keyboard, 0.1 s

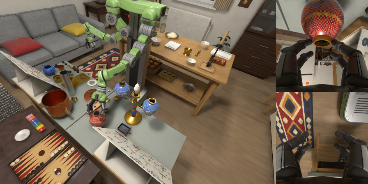R -491 824 1459, 0 100 0, 86 0 -51, 65, tips 18 -40 146, 18 40 146, -18 40 146, -18 -40 146. L -209 736 483, -19 77 -61, 96 0 -29, 46, tips 18 30 147, 18 -32 147, -18 -31 147, -18 31 147. Base. Camera 883, 7 72 69, 100 -10 0

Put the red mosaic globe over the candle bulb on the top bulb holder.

L> x19 thumb 0 -1 -1 index 0 2 -2 middle 0 2 -2 ring 0 -2 -2
